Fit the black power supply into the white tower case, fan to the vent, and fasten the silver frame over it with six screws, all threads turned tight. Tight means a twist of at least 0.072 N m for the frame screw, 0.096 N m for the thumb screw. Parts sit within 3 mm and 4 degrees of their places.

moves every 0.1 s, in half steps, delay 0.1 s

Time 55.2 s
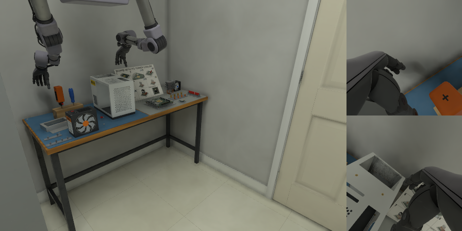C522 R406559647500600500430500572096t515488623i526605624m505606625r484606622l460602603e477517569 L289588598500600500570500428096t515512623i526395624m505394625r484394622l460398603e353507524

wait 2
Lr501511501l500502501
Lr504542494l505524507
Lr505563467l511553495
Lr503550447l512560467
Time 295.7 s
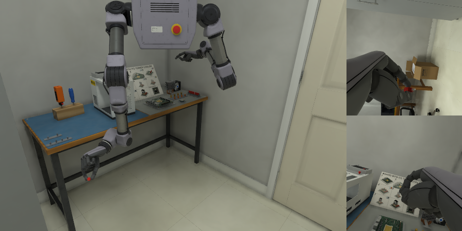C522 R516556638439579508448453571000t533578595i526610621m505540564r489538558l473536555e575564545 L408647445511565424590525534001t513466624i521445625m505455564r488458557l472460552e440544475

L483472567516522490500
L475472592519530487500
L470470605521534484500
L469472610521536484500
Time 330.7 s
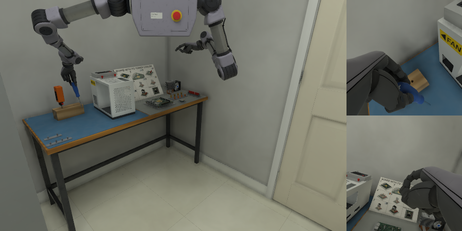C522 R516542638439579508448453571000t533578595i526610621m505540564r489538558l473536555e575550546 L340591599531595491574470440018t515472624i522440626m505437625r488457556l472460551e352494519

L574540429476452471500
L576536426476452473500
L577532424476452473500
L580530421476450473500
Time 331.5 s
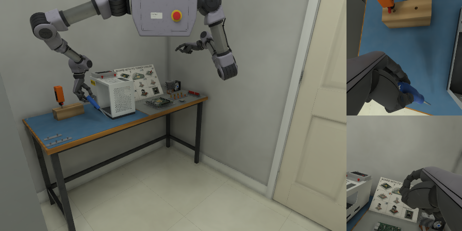C522 R516542638439579508448453571000t533578595i526610621m505540564r489538558l473536555e575550546 L373603571567575499575434507018t515472624i522440626m505437625r488457556l472460551e357498507

L589538431486450471500
L590546433490448470500
L590554435492446471500t504467486i498519492
L587562438493446473500
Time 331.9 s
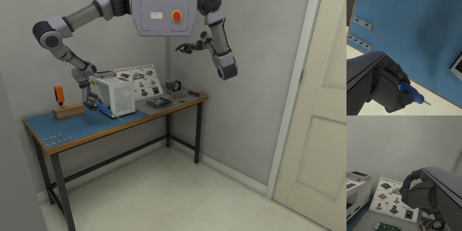C522 R515542638439579508448453571000t533578595i526610621m505540564r489538558l473536555e575550546 L392612558577560521550422537018t515472624i522440626m505437625r488457556l472460551e369509493

L585568438493446475500
L583570439492444479500
L584568441489444482500
L583564445487444483500
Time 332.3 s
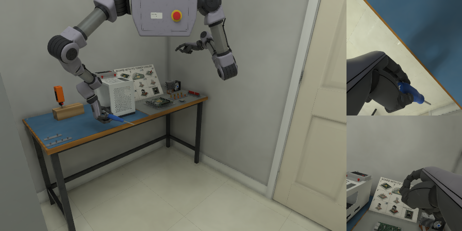C522 R516542638439579508448453571000t533578595i526610621m505540564r489538558l473536555e575550546 L410626546572550549518419555018t515472624i522440626m505437625r488457556l472460551e392521480

L579560454487444483500
L571554464488444485500
L564550477488442485500
L555542489488444487500
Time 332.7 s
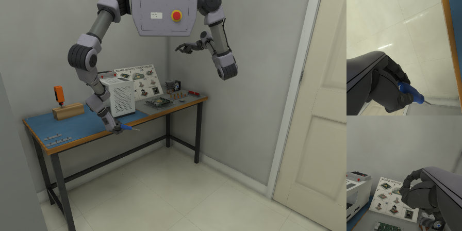C522 R516542638439579508448453571000t533578595i526610621m505540564r489538558l473536555e575550546 L424637540552547571484424563018t515472624i522440626m505437625r488457556l472460551e411527476

L546536502491444488500
L536530511491446490500
L523524517494454491500
L513520519498462492500
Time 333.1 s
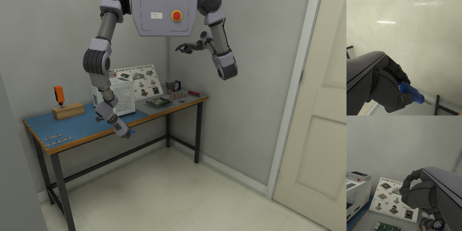C522 R516542638439579508448453571000t533578595i526610621m505540564r489538558l473536555e575550545 L431644542526549583455430555018t515472624i522440626m505437625r488457556l472460551e423531477

L507514517499470496500
L503508512499478496500
L502504506
hold
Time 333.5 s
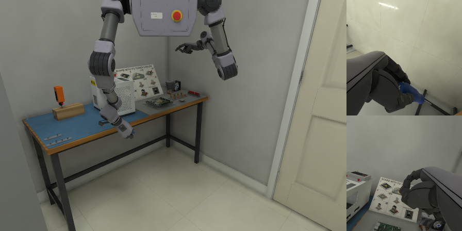C522 R516542638439579508448453571000t533578595i526610621m505540564r489538558l473536555e575550545 L432646545513549586444432547018t515472624i522440626m505437625r488457556l472460551e426533478

L500500500500500500500
hold
B501499499
B506494496
B514484491
B524472484
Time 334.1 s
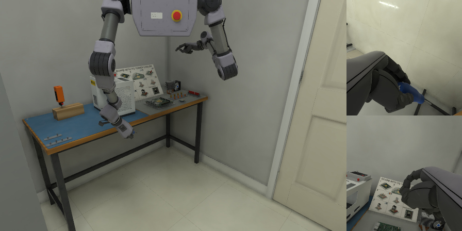C522 R517542639439579508449453572000t533578595i526610621m505540564r489538558l473536555e577550547 L433646546514549586445432548018t515472624i522440626m505437625r488457556l472460551e428533481

B532462478
B537456475
B539454474
B538455475
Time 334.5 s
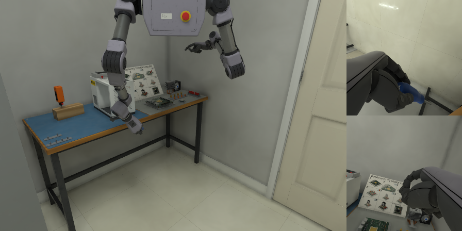C522 R542542653440579513454453575000t533578595i526610621m505540564r489538558l473536555e594550556 L452646567520549585448432551018t515472624i522440626m505437625r488457556l472460551e440533501

B533460478
B525470483
B515482490
hold
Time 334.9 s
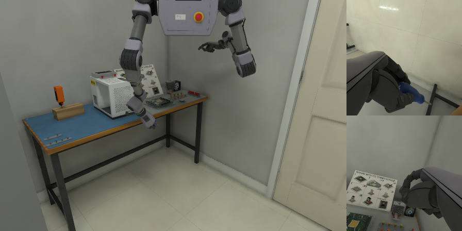C522 R562542663441579516458453577000t533578595i526610621m505540564r489538558l473536555e608550563 L467646581524549584451432554018t515472624i522440626m505437625r488457556l472460551e452533516

hold
hold
hold
hold
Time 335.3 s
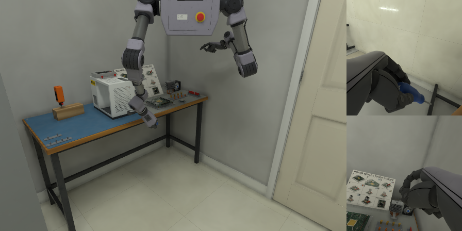C522 R561542662441579516458453578000t533578595i526610621m505540564r489538558l473536555e608550563 L466646581524549584451432554018t515472624i522440626m505437625r488457556l472460551e451533516

hold
hold
L500500500
R500506500 L500506500
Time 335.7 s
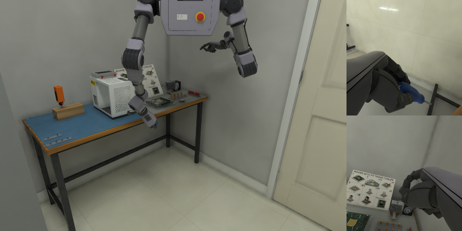C522 R561542662441579516458453578000t533578595i526610621m505540564r489538558l473536555e608550563 L466646581524549584451432554018t515472624i522440626m505437625r488457556l472460551e451533516

R500514500e500514500 L500512500e500514500
R500522500e501524502 L500522500e499522498
R500530500e502534501 L500530500e499532496
R500536500e501538502 L500536500e499538498
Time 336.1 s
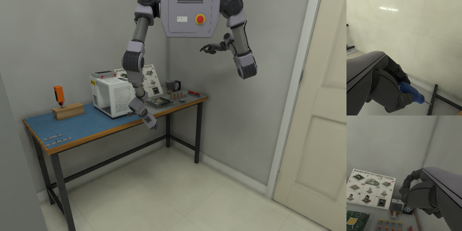C522 R561547662441579516458453577000t533578595i526610621m505540564r489538558l473536555e608554563 L466651581524549584451432554018t515472624i522440626m505437625r488457556l472460551e452537516

R500544500e500544500 L500544500e500544500
R500552500e497546497 L500552500e501550504
R500558500e495546495 L500556500e500552508
R500550500e497544497 L500550500e501548504
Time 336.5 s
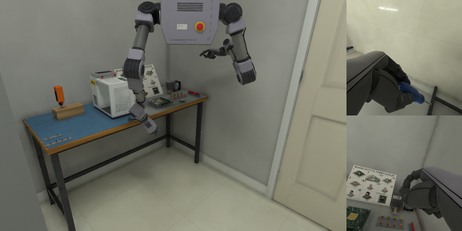C522 R561557662441579516458453578000t533578595i526610621m505540564r489538558l473536555e607563562 L466661581524548584451432554018t515472624i522440626m505437625r488457556l472460551e452547517

R500542500e500542500 L499542498e500542500
R500540500e500542500 L500542500e499542498
R500544500e500544500 L500544500e500542500
R500542500e501544502 L500542500e499542498
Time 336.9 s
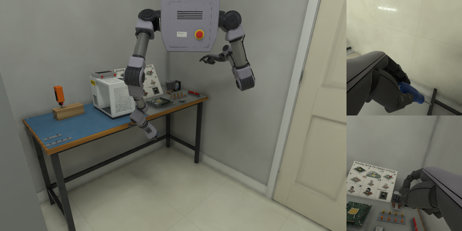C522 R561567662441579516458453578000t533578595i526610621m505540564r489538558l473536555e607572562 L466672581524549584451432554018t515472624i522440626m505437625r488457556l472460551e452556517

R500544500e500544500 L500542500e499542498
R500540500e501542502 L500540500e499542498
R500544500e500544500 L500544500e500544500
R500542500e500544500 L500542500e500542500
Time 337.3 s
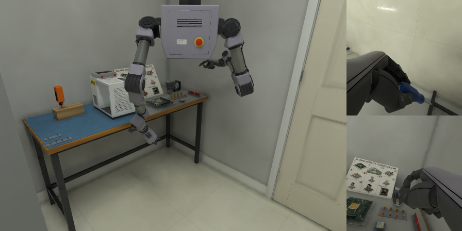C522 R561576662441579516458453578000t533578595i526610621m505540564r489538558l473536555e607581562 L466680581524549584451432554018t515472624i522440626m505437625r488457556l472460551e452565517

R500542500e500542500 L500542500e499542498
R500544500e500544500 L500544500e500544500
R500544500e500544500 L500544500e500544500
R500542500e501544502 L500542500e499542498
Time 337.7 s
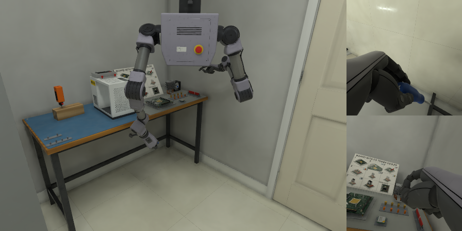C522 R561585662441579516458453578000t533578595i526610621m505540564r489538558l473536555e607590562 L466689581524549584451432554018t515472624i522440626m505437625r488457556l472460551e452574517

R500544500e500544500 L500544500e499544498
R500544500e500544500 L500544500e500544500
R500544500e500544500 L500544500e500544500
R500542500e500542500 L500542500e499542498
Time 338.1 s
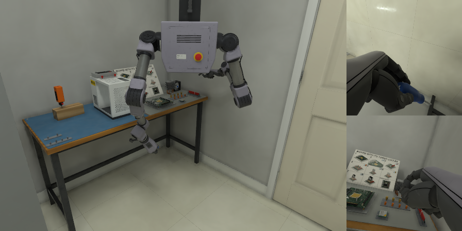C522 R561593662441579516458453578000t533578595i526610621m505540564r489538558l473536555e607599562 L466697581524549584451432554018t515472624i522440626m505437625r488457556l472460551e452583517

R500542500e500542500 L500542500e500542500
R500544500e500542500 L500542500e500542500
R500540500e500542500 L500540500e499540498
R500542500e500544500 L500542500e500542500
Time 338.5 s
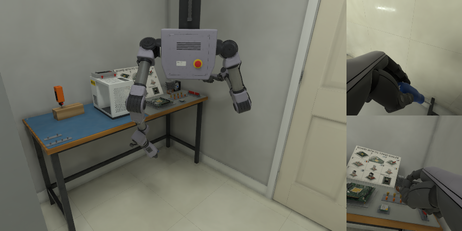C522 R561602662441579516458453578000t533578595i526610621m505540564r489538558l473536555e607608562 L466706581524549584451432554018t515472624i522440626m505437625r488457556l472460551e452592517

R500542500e500544500 L500542500e500542500
R500544500e500542500 L500542500e500542500
R500542500e500544500 L499542498e499542498
R500542500e501544502 L500542500e499542498
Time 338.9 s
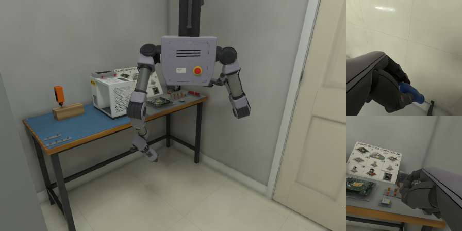C522 R561612662441579516458453578000t533578595i526610621m505540564r489538558l473536555e607617562 L466716581524549584451432554018t515472624i522440626m505437625r488457556l472460551e452601517

R500540500e503544503 L500540500e499542496
R500532500e505542505 L500532500e500536492
R500524500e503534505 L499524498e498528492
R500516500e502520501 L500514500e499516496
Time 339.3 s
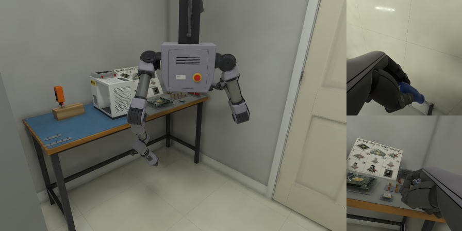C522 R561618662441579516458453577000t533578595i526610621m505540564r489538558l473536555e608626563 L466722581524549584451432554018t515472624i522440626m505437625r488457556l472460551e451608516

L500508500
hold
hold
Lt503467487
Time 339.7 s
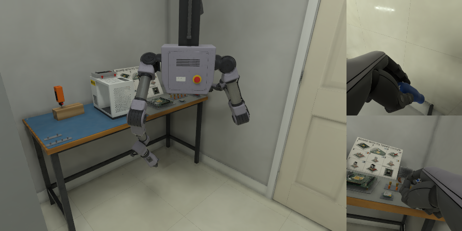C522 R561619662441579516458453577000t533578595i526610621m505540564r489538558l473536555e608626563 L466723581524549584451432554018t515472624i522440626m505437625r488457556l472460551e452609516

hold
hold
R500504500 L501504502
R500512500e500510500 L501510502e500510500
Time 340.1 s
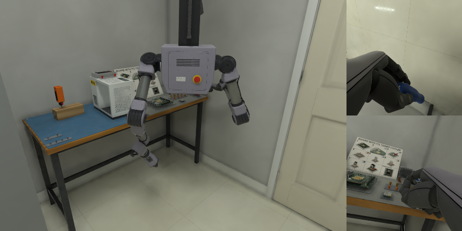C522 R561619662441579516458453578000t533578595i526610621m505540564r489538558l473536555e608626563 L466723581524549584451432554018t514472624i522441626m505437625r488457556l472460551e452609516

R500520500e500520500 L500520500e499520498
R500528500e502530501 L500528500e499528498
R500534500e502536501 L499534498t506467487e499536498
R500544500e500544500 L500544500e500544500
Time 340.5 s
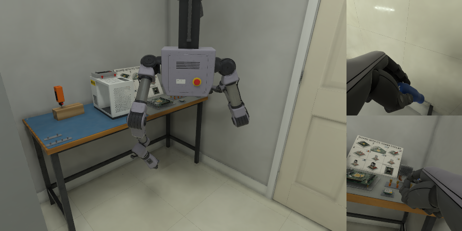C522 R561626662441579516458453578000t533578595i526610621m505540564r489538558l473536555e608632563 L466730581524549584451432554018t514472624i522441626m505437625r488457556l472460551e452615516

R500550500e498546499 L498550501e499548504
R500558500e495546495 L498556501e500552508
R500550500e497544497 L500550500e501548504
R500548500e499544498 L500548500e501546502
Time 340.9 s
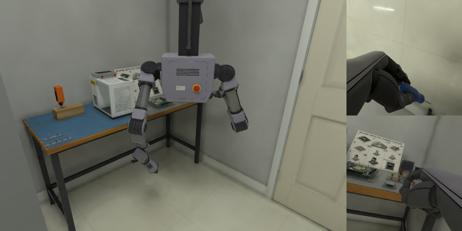C522 R561636662441579516458453578000t533578595i526610621m505540564r489538558l473536555e607642562 L466740581524548584451432554018t515472624i522441626m505437625r488457556l472460551e452625517

R500542500e500542500 L500542500e500542500
R500542500e500542500 L500542500e499542498
R500542500e501544502 L500542500e499542498
R500544500e500544500 L500544500e500544500
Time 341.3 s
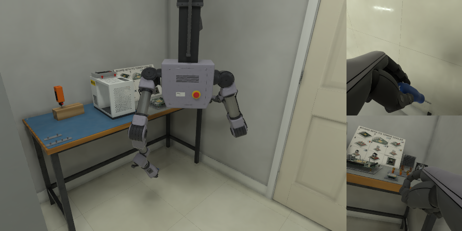C522 R561644662441579516458453578000t533578595i526610621m505540564r489538558l473536555e607650562 L466748581524549584451432554018t515472624i522441626m505437625r488457556l472460551e452634517

R500544500e500544500 L500544500e499544498
R500542500e500544500 L500542500e500542500
R500542500e501542502 L500542500e499542498
R500544500e500544500 L500544500e500544500
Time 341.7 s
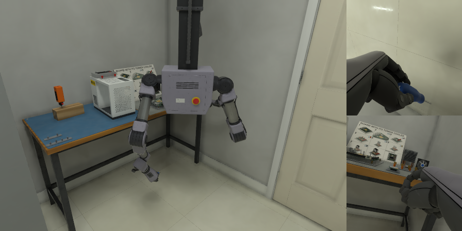C522 R561653662441579516458453578000t533578595i526610621m505540564r489538558l473536555e607659562 L466758581524549584451432554018t515472624i522441626m505437625r488457556l472460551e452643517

R500544500e500546500 L500544500e500544500
R500546500e500544500 L500544500e500544500
R500544500e500544500 L499544498e500544500
R500544500e500544500 L500544500e500544500
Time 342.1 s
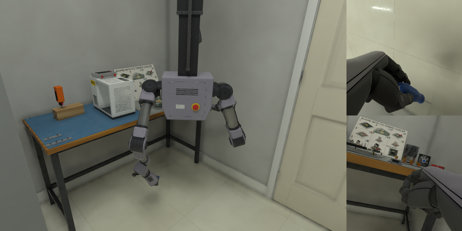C522 R561663662441579516458453578000t533578595i526610621m505540564r489538558l473536555e607669562 L466767581524549584451432554018t515472624i522441626m505437625r488457556l472460551e452652517

R500542500e501544502 L500544500e499544498
R500544500e501544502 L500542500e500544500
R500544500e500544500 L500542500e500542500
R500544500e500544500 L500544500e500544500
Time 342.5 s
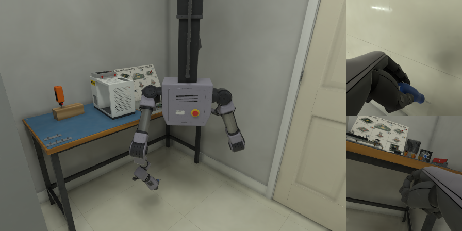C522 R561672662441579516458453577000t533578595i526610621m505540564r489538558l473536555e607678562 L466776581524549584451432554018t515472624i522441626m505437625r488457556l472460551e452662517

R500544500e501544502 L500544500e500544500
R500544500e500544500 L500544500e500544500
R500544500e500544500 L500544500e500544500
R500544500e500544500 L500544500e500544500
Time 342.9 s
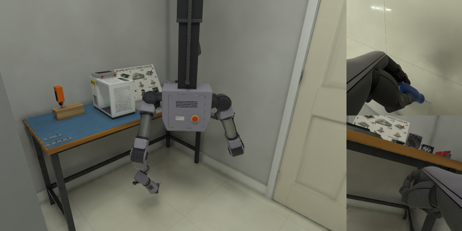C522 R561682662441579516458453578000t533578595i526610621m505540564r489538558l473536555e607687562 L466786581524549584451432554018t515472624i522441626m505437625r488457556l472460551e452671517

R500542500e500542500 L500542500e500542500
R500542500e500542500 L500542500e500542500
R500542500e500544500 L500542500e499542498
R500538500e501544504 L500538500e499540496
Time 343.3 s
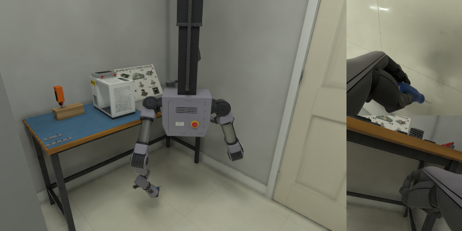C522 R561690662441579516458453578000t533578595i526610621m505540564r489538558l473536555e607696562 L466794581524549584451432554018t515472624i522441626m505437625r488457556l472460551e452680517

R500532500e503542505 L500530500e500536492
R500524500e503534505 L500524500e500528492
R500516500e502520501 L500514500e499516496
L500508500
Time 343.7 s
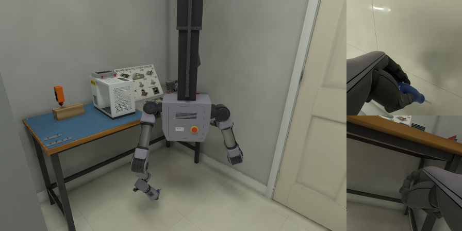C522 R561695662441579516458453577000t533578595i526610621m505540564r489538558l473536555e608703563 L466799581524549584451432554018t515472624i522441626m505437625r488457556l472460551e451686515

hold
hold
hold
L485500498499502502500
L468500498499502504500
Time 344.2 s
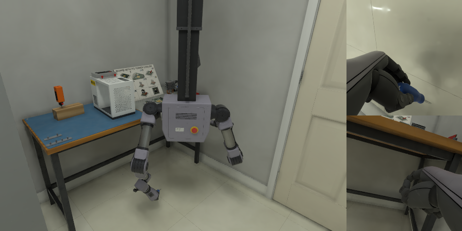C522 R561695662441579516458453577000t533578595i526610621m505540564r489538558l473536555e608703563 L466800581524549584451432554018t515472624i522441626m505437625r488457556l472460551e451686516

L446498498498504507500
L430494502498506509500
L411490509497508511500
L401486518495506514500
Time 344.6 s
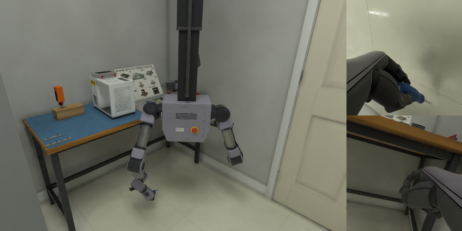C522 R561695662441579516458453578000t533578595i526610621m505540564r489538558l473536555e608703563 L452799581525552582458430558018t515472624i522441626m505437625r488457556l472460551e441684517

L397484532498506515500
L398484546500506515500
L402488561505508517500
L409494570508508521500
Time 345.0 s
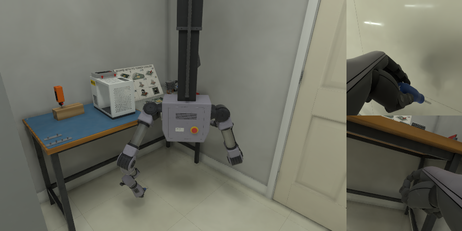C522 R561695662441579516458453578000t533578595i526610621m505540564r489538558l473536555e608703563 L430796589523555580469426560018t515472624i522441626m505437625r488457556l472460551e427681523

L413502577511508524500
L417508578512508528500
L419512577512508530500
L417516578513506532500
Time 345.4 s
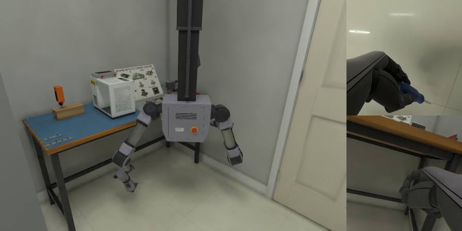C522 R561695662441579516458453578000t533578595i526610621m505540564r489538558l473536555e608703563 L414796603519553582485419556018t515472624i522441626m505437625r488457556l472460551e422685533

L419518577510504530500
L420518579508502531500
L421518583506500531500
L427520584504496530500
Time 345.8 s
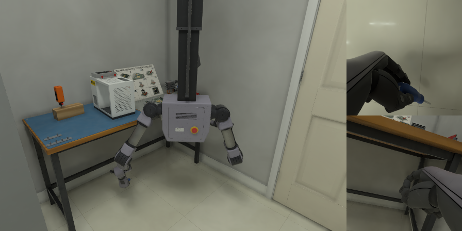C522 R561695662441579516458453578000t533578595i526610621m505540564r489538558l473536555e608703563 L397799619511551585505414551018t515472624i522441626m505437625r488457556l472460551e423693547

L436520585498490525500
L445520587495486522500
L461516579494484516500
L476514566493484512500
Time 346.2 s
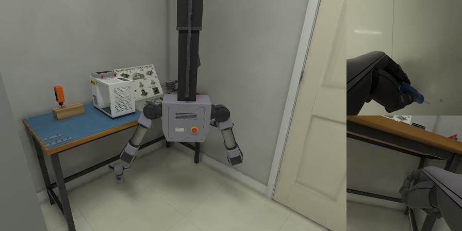C522 R561695662441579516458453578000t533578595i526610621m505540564r489538558l473536555e608703563 L382803639495553585516417553018t515472624i522441626m505437625r488457556l472460551e428700567

L490510546494486508500
L499506527497490503500
L501504512498494501500
L500502506498496501500
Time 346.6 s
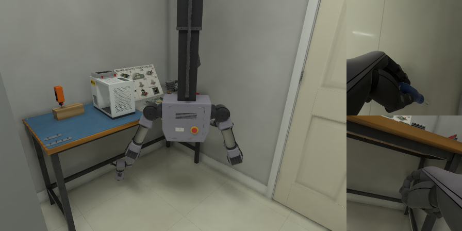C522 R561695663441579516458453577000t533578595i526610621m505540564r489538558l473536555e608703563 L380804646487555583515419556018t515472624i522441626m505437625r488457556l472460551e431701578

L499502502
L499500504
hold
hold
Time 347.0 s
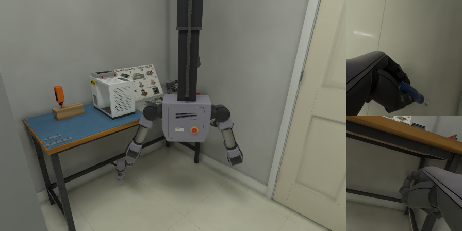C522 R561695662441579516458453578000t533578595i526610621m505540564r489538558l473536555e608703563 L380805646486555582515419557018t515472624i522441626m505437625r488457556l472460551e431701579

R500500500
hold
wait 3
L498500501
hold
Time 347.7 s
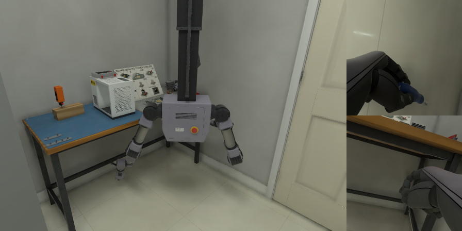C522 R561695662441579516458453578000t533578595i526610621m505540564r489538558l473536555e608703563 L380805646486555582514419557018t515472624i522441626m505437625r488457556l472460551e431701579

hold
hold
L501506502502498499500
L501514504
L502520506501498498500
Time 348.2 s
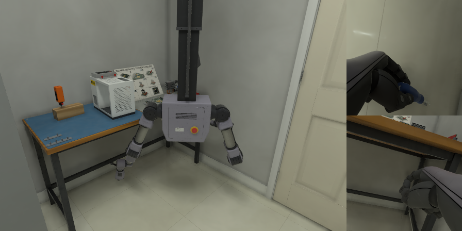C522 R561695662441579516458453578000t533578595i526610621m505540564r489538558l473536555e608703563 L380807647486555582514419556018t515472624i522441626m505437625r488457556l472460551e432701582

L502520508501496498500
L502514506
L501508502
L498506499
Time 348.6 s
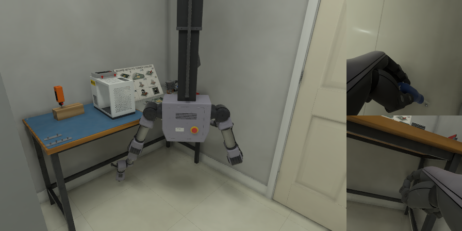C522 R561695663441579516458453577000t533578595i526610621m505540564r489538558l473536555e608703563 L380809648485554583512418556018t515472624i522441626m505437625r488457556l472460551e434700590

hold
hold
hold
hold
L500500500
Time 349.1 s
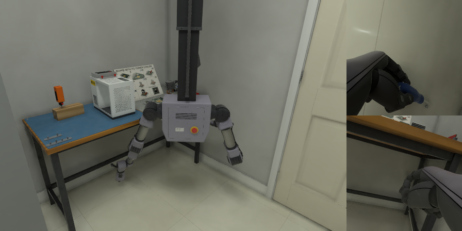C522 R561695662441579516458453578000t533578595i526610621m505540564r489538558l473536555e608703563 L380810647485555582512418556018t515472624i522441626m505437625r488457556l472460551e434700593

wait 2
L504500501
L509502502500502500500
L511502501500506500500
L509500502502508499500
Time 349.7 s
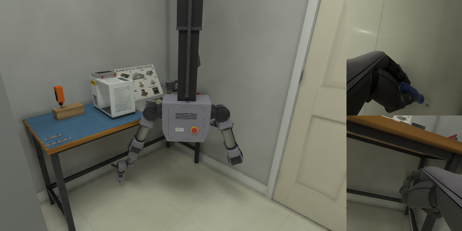C522 R561695662441579516458453578000t533578595i526610621m505540564r489538558l473536555e608703563 L381810648486555583513418556018t515472624i522441626m505437625r488457556l472460551e434700592

L509500502502512499500
L507500502499514498500
L505500503499512498500
L505500503500510500500
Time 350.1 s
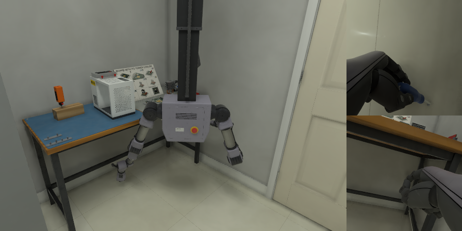C522 R561695662441579516458453578000t533578595i526610621m505540564r489538558l473536555e608703563 L383810648494554584517418554018t515472624i522441626m505437625r488457556l472460551e433700591

hold
L504500499500504500500
hold
L500500500500502500500t506466486
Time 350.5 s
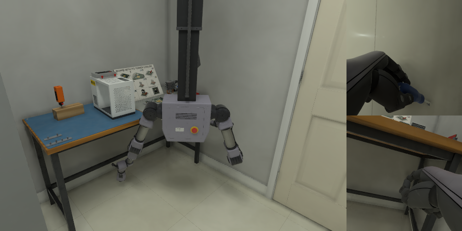C522 R561695662441579516458453578000t533578595i526610621m505540564r489538558l473536555e608703563 L384810648497554584519418554018t515472624i522441626m505437625r488457556l472460551e433700590

hold
hold
hold
hold
